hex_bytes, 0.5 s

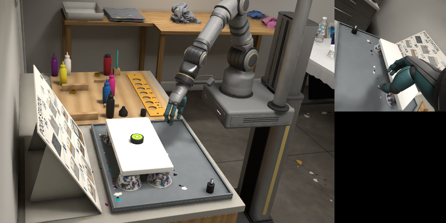R 87 620 1177, -1 100 -2, -56 -2 -83, 35, tips 13 16 104, 18 63 105, 4 63 105. Base. Camera 741, 5 45 89, 100 -10 0

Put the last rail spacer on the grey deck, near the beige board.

7F67F07F98008008009128008008008008008008008008005AA375800
